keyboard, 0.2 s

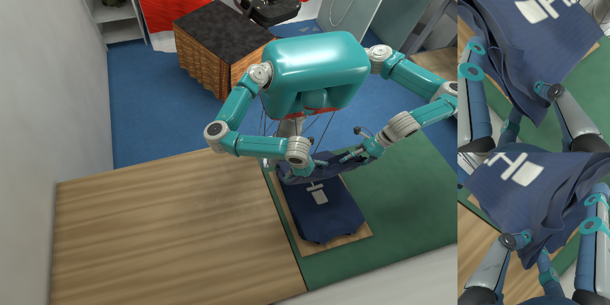R 286 873 421, 36 93 9, 28 -1 -96, 0, tips 0 -9 125, 83 0 119, 0 5 127, -75 0 122. L 493 875 477, -34 93 -10, -26 0 97, 1, tips 0 4 125, 75 0 122, 0 -10 125, -83 0 119. Base. Camera 1132, 0 86 50, 100 0 0

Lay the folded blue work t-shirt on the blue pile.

R> d2 r1 s7 x1 L> d2 s6 i1 x1
